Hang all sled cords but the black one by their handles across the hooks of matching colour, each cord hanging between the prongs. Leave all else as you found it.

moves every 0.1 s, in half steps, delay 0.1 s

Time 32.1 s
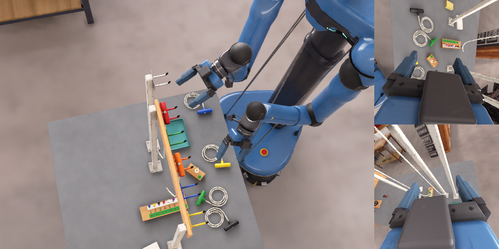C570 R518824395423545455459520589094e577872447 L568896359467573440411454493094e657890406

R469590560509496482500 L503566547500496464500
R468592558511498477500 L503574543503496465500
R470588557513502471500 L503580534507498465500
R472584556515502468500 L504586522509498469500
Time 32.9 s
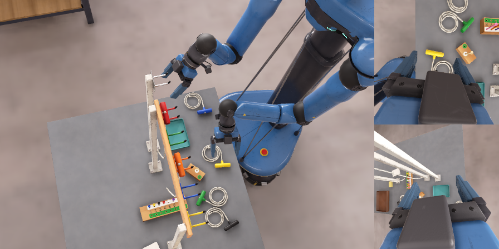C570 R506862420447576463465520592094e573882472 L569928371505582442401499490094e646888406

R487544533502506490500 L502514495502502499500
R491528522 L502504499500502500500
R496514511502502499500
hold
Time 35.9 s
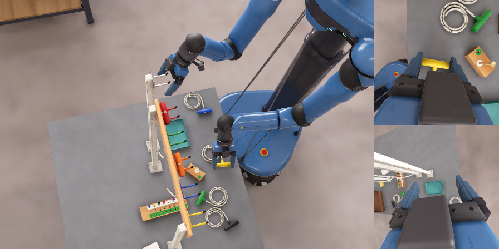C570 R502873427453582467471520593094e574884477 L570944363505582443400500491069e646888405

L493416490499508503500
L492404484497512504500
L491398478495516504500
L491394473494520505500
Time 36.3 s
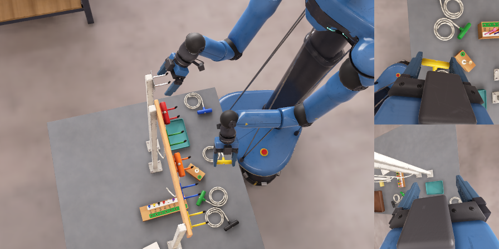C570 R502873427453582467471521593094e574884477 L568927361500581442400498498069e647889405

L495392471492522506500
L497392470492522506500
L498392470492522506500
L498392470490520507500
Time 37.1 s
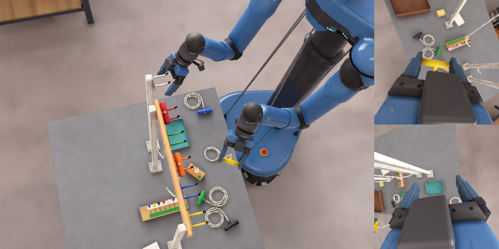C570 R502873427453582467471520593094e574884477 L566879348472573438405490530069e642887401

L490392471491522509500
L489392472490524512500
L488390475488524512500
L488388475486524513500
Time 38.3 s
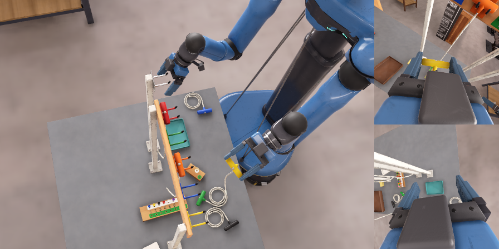C570 R502873427453582467471521593094e574884477 L556809325422537450442485580069e615865366

L478422424480524519500
L478428419482522518500
L478434419484522517500
L480440423484520517500
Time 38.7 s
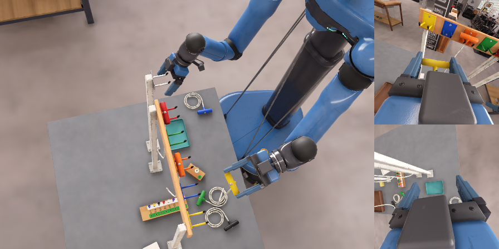C570 R502873427453582467470521593094e574884477 L551792308410520461459492591069e619856351

L484450435486516513500
L487462446489512510500
L490472461493508508500
L492480475495506507500
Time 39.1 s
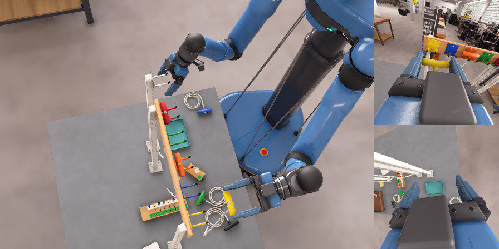C570 R502873427453582467471520593094e574884477 L547780293404507472472498596069e622847341

L497490488
hold
hold
hold
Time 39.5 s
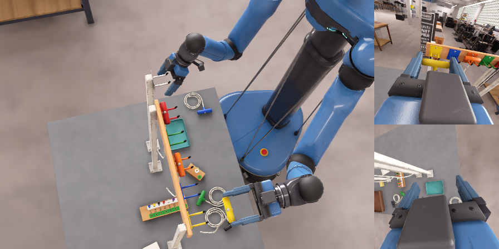C570 R502873427453582467471520593094e574884477 L546778290403504475475500597069e623845339

hold
hold
hold
L500500500
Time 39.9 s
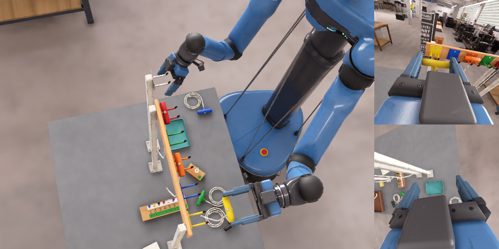C570 R502873427453582467471520593094e574884477 L546778290403504475475499597069e623845339

hold
hold
hold
hold
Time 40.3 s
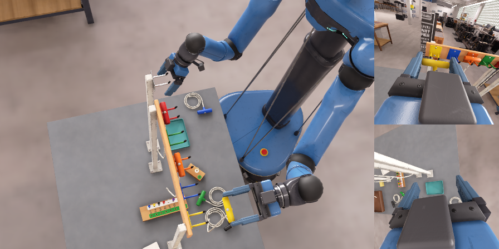C570 R502873427453582467471520593094e574884477 L546778290403504475475499597069e623845339

hold
hold
hold
hold
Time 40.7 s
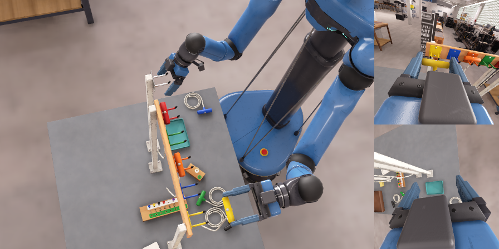C570 R502873427453582467471520593094e574884477 L546778290403504475475499597069e623845339

hold
hold
hold
hold
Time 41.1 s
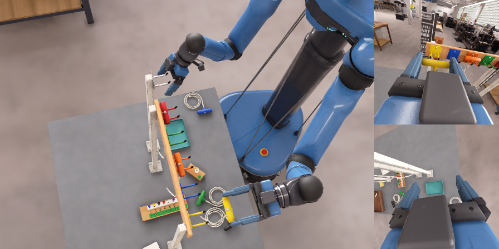C570 R502873427453582467471520593094e574884477 L546778290403504475475499597069e623845339

hold
hold
hold
hold
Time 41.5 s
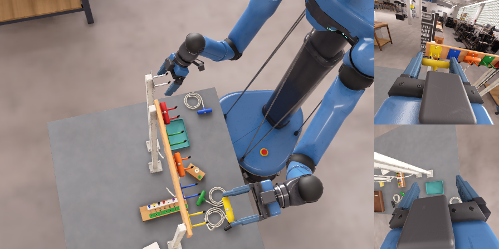C570 R502873427453582467471520593094e574884477 L546778290403504475475499597069e623845339

L488500499497500499500
L475500494495500498500
L462498490490500498500
L451498486487500497500
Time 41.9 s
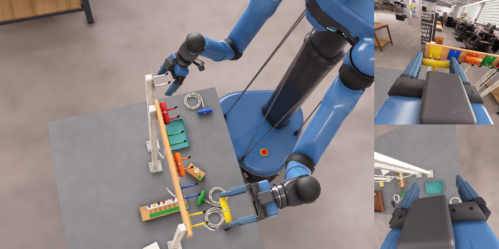C570 R502873427453582467471520593094e574884477 L544778289403504475475502597069e621844339

L441498484
L441498484
L449500487503500501500
L461504488505500502500
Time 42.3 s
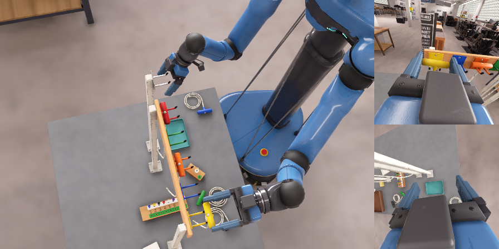C570 R502873427453582467471520593094e574884477 L531778286403504475475507597069e616840340

L471512490505500502500
L479518493505500502500
L485520496505498502500
L489518496505498502510
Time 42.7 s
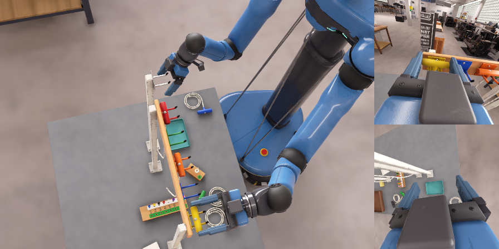C570 R502873427453582467471520593094e574884477 L524780284403504476476503597069e613838341

L493510499503500501506
L498504501
hold
hold
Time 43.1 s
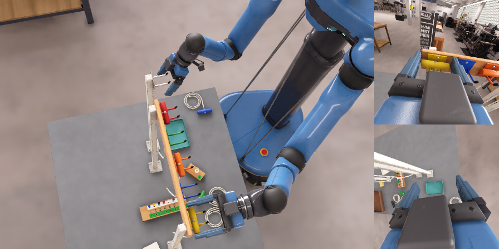C570 R502873427453582467471520593094e574884477 L522783283403503475475501597079e613839342

hold
hold
hold
hold
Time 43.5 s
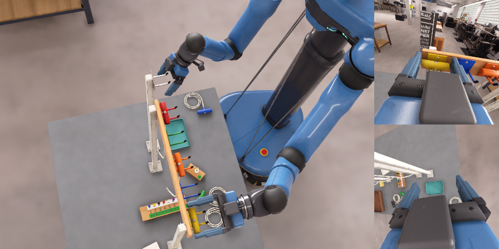C570 R502873427453582467471520593094e574884477 L522783283403503475475501597075e613839342

hold
L516498505497500499500
L534496510495500498500
L554494514493500499500
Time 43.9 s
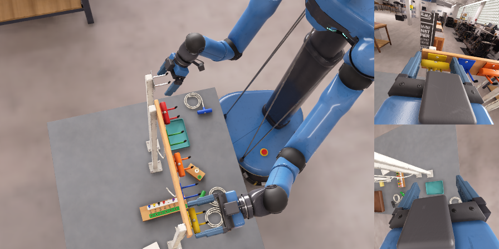C570 R502873427453582467471520593094e574884477 L524783284403504475475502597075e613840342

L571492518490502498519
L589496523488504493500
L596504528486506489500
L586534534487510486500
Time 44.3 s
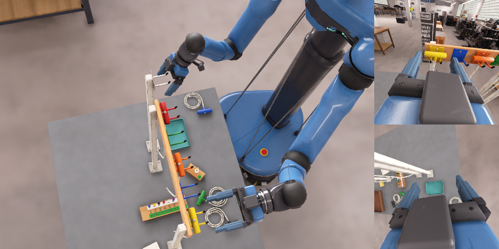C570 R502873427453582467471521593094e574884477 L538782288403504476476509597075e620845340

L569564535489514483500
L541590533495516480500
L519604529498516479500
L509612527500516478500
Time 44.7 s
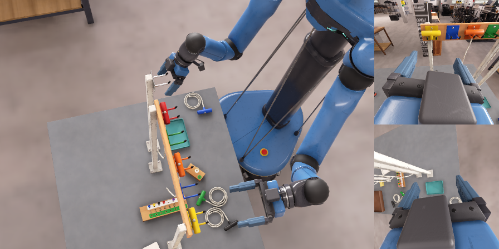C570 R502873427453582467470520593094e574884477 L554794295402515484486519597094e630854342

L507612528500518478500
L507610528501518479500
L507610528503516479500
L509610527503514479500
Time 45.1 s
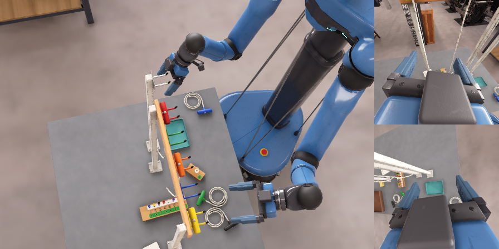C570 R502873427453582467471520593094e574884477 L555819301405530496502520598094e634863349

L509610527503514479500
L507610528503514479500
L507610528503514479500
L508608525503514479500
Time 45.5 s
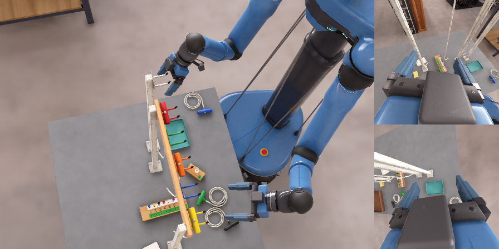C570 R502873427453582467471520593094e574884477 L557843307411545506515517597094e636870356

L508608525502512477500
L509608527500512478500
L509608527501512479500
L508608525501510479500
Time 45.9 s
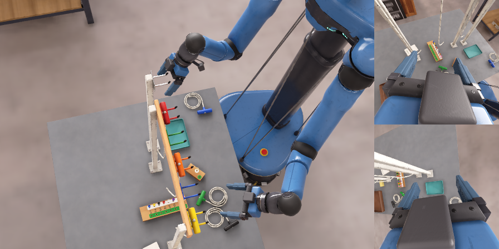C570 R502873427453582467471520593094e574884477 L558868313420558516527512595094e638875363

L506608526500510478500
L502608528498512479500
L497606526498512479500
L490606525497510479500
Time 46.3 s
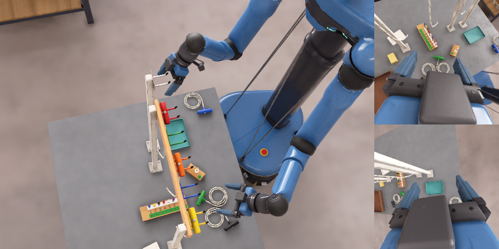C570 R502873427453582467471520593094e574884477 L560892318432570522537507593094e639878369

L485604523495510480500
L477602522496508482500
L473596522498504487500
L473584518498500492500
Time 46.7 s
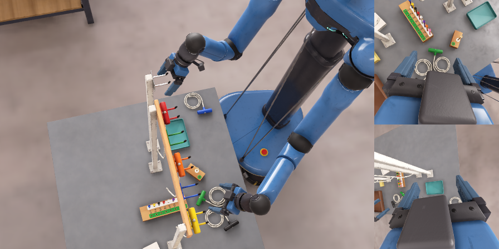C570 R502873427453582467471520593094e574884477 L556915324445580525545503589094e636879372

L475568512500496496500
L480548510501496497500
L487532506502496499500
L493516504
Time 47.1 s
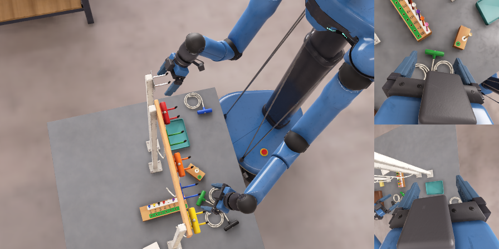C570 R502873427453582467471520593094e574884477 L551931327448582525544500590094e633878373

hold
hold
hold
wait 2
L496510502
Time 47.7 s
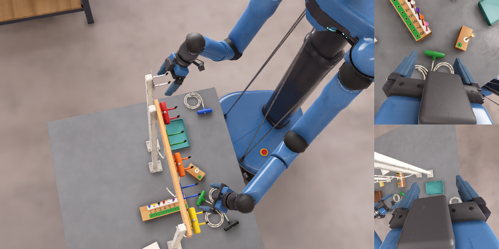C570 R502873427453582467471520593094e574884477 L550933327448582525543500590094e633878373

L488524503497502499500
L481536507496506500500
L478542506495506503500
L479544508498502501500
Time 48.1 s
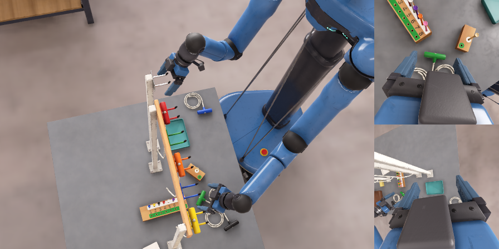C570 R502873427453582467471520593094e574884477 L547938328449582525545501589094e631877372

L481540507502498499500
L485530505502494499500
L491522504502494499500
L497512504
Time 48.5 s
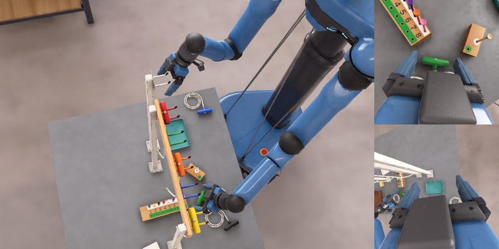C570 R502873427453582467471520593094e574884477 L543947329448582525544501590094e626874370

hold
hold
L500498500500500500464
hold
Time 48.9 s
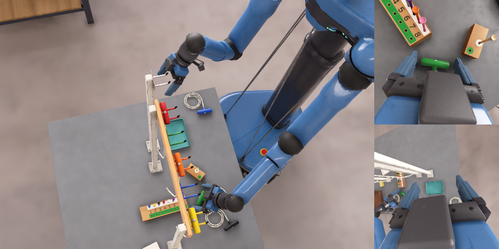C570 R502873427453582467471520593094e574884477 L543948330448582524543500590094e626874370

hold
L500500500
hold
hold
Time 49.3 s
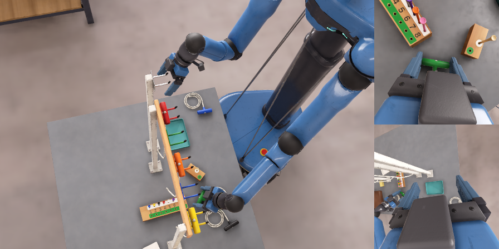C570 R502873427453582467471520593094e574884477 L543948330448582524543500590069e626874369

hold
hold
L500486500498504501500
L500470500496508502500
L501450502493510504500
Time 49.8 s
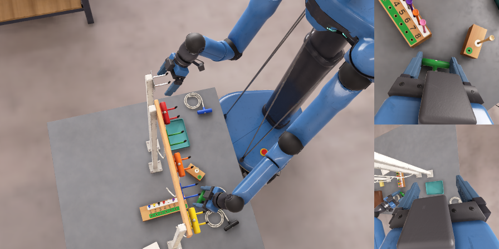C570 R502873427453582467471520593094e574884477 L543946330448582525545501589069e626874370

L501436502493512504500
L504420503493512504500
L505404502494508505500
L505396502496502506500
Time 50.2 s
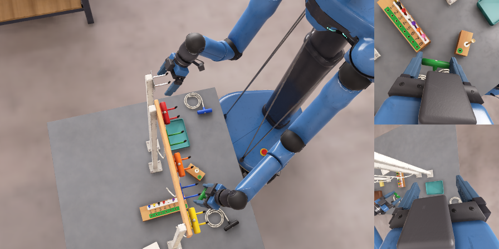C570 R502873427453582467471520593094e574884477 L543931330448582524552508585069e629876373

L505394502500494509500
L505392502503490510500
L505392502505486511500
L505390502506484513500
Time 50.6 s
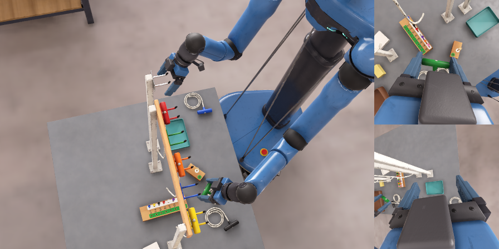C570 R502873427453582467471520593094e574884477 L544907330442579520546512588069e632879375

L505388502507484514500
L506388499506484517500
L506390499506484517500
L505390502507484519500
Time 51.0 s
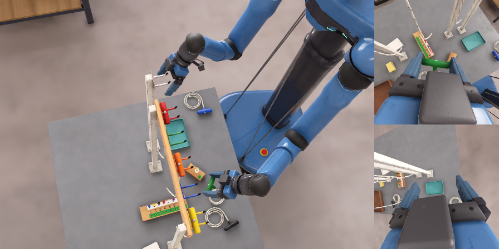C570 R502873427453582467471520593094e574884477 L546883330431571515534512593069e633879374

L504388500505484520500
L507388501503486521500
L505388502503484521500
L504388503504484522500
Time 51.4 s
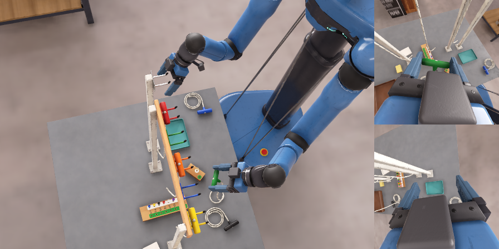C570 R502873427453582467471520593094e574884477 L547859331420559509520513597069e633878372

L504388503504484522500
L501388506503484525500
L497388508503484525500
L495388512503484525500
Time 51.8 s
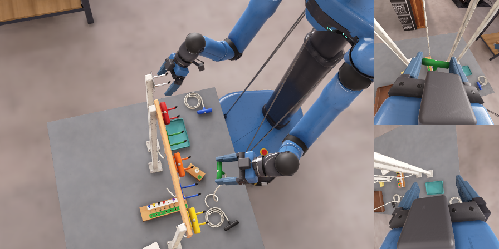C570 R502873427453582467471520593094e574884477 L548834332410544499505513599069e630874367

L493388512502484526500
L488388517502482528500
L483388520505482529500
L477392525508482530500
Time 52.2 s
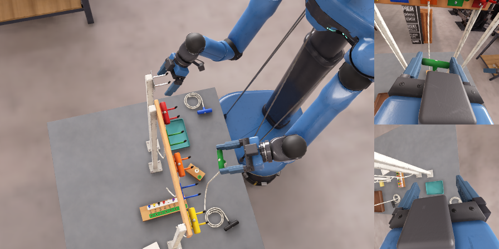C570 R502873427453582467471520593094e574884477 L546809335404526488490509599069e623869364

L472398529508484530500
L466406535505486524500
L462416536504490518500
L463434534502494513500
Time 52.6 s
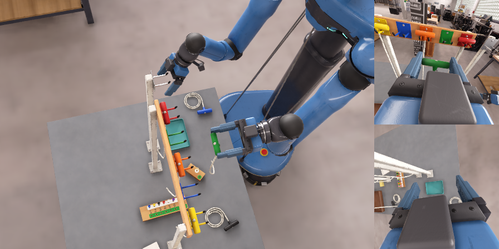C570 R502873427453582467471520593094e574884477 L539788341403508478478501597069e612862365

L468452529499496507500
L475466521
L483478515
L493490508
